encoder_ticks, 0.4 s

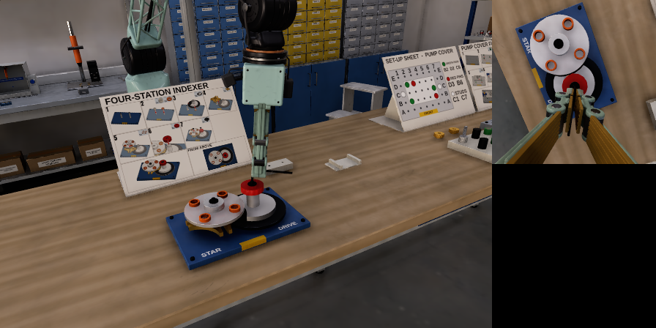R joints -10 41 96 -6 46 -49, 816 112 144, -4 -8 -100, -89 46 0, 4. Torso joints 100. Camera 1469 -189 494, -84 34 -43, 41 91 -6
1936,2510,3143,1984,2576,1490,4,100

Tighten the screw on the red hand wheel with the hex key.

1954,2499,3166,2034,2537,1460,0,100
